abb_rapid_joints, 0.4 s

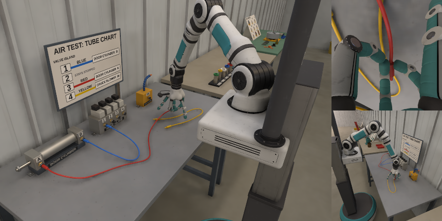R joints 31 51 100 0 28 59, 512 -272 44, 0 0 -100, 0 -100 0, 11, tips 0 -17 131, 95 -31 143, 12 15 134, -3 -3 131, -84 -27 147. Torso joints 837. Base. Camera -104 882 771, 44 -75 -49, -85 -52 3
MoveAbsJ [31.1,51.4,100.2,0.0,28.5,59.2], vmax, fine, tool0;
g_MoveTo 11.0;
Set_thumb [0.0,-17.3,130.6];
Set_index [95.1,-31.1,143.2];
Set_middle [12.4,14.7,134.1];
Set_ring [-2.7,-2.9,131.2];
Set_little [-83.7,-27.3,147.1];
Set_torso [837.0];
Set_base [0.0,0.0,0.0];

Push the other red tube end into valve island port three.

MoveAbsJ [31.0,55.3,98.5,0.0,26.4,59.2], vmax, fine, tool0;
g_MoveTo 0.0;
Set_thumb [0.0,-3.4,120.2];
Set_index [104.2,-34.1,136.1];
Set_middle [-0.1,-0.1,120.3];
Set_ring [8.8,-10.7,119.1];
Set_little [-97.1,-31.9,140.9];
